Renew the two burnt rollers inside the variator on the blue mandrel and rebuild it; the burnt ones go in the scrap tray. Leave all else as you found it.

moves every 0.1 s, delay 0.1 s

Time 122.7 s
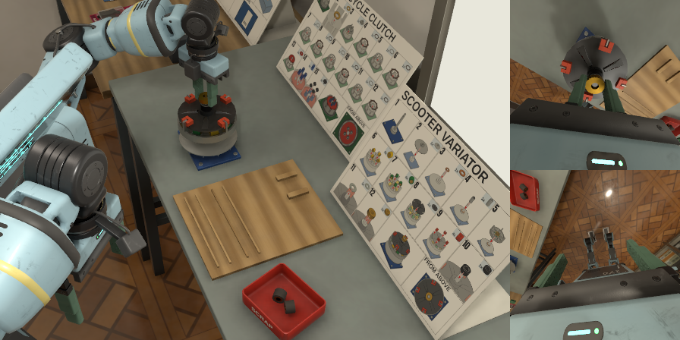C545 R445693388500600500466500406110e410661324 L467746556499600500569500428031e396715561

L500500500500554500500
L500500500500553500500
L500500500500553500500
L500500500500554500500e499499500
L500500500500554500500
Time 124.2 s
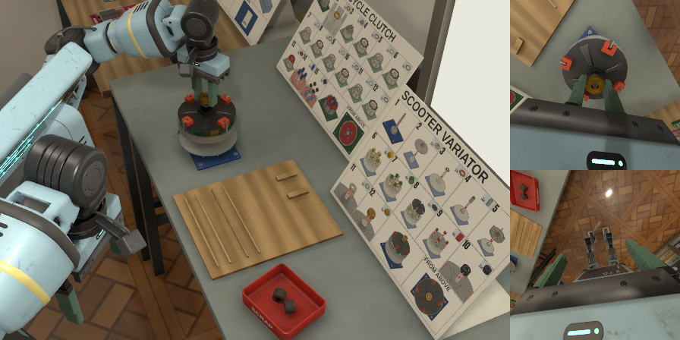C545 R445693388500600500466500406110e410661324 L467746556500600500423500563031e396717561

L500500500500552500500
L501500500500542500500e499500500
L501500500500530500500
L500500500500516500500
L500500500500505500500
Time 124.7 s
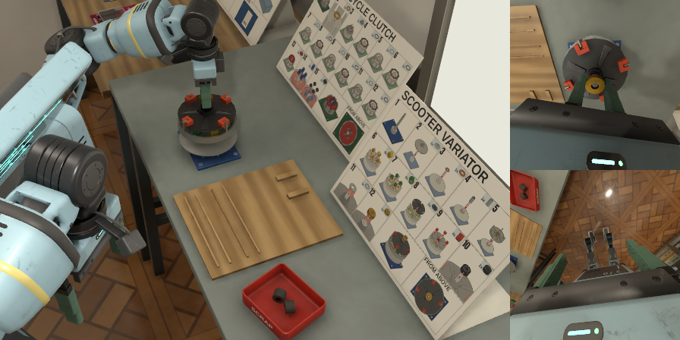C545 R445693388500600500466500406110e410661324 L467746556500600500488500599031e396717561

hold
hold
L501500500500489500510
L501500500500476500507
L500500500500462500500e498499500
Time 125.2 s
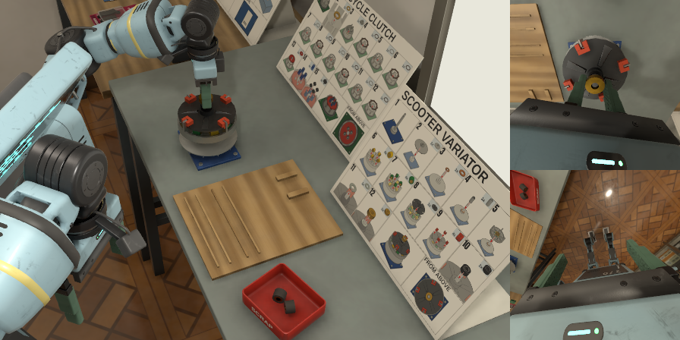C545 R445693388500600500466500406110e410661324 L467746556500600500483500599032e396717561

L500500500500452500500
L500500500500448500500
L500500500500447500500e499499500
L500500500500447500500
L500500500500447500500e499497500
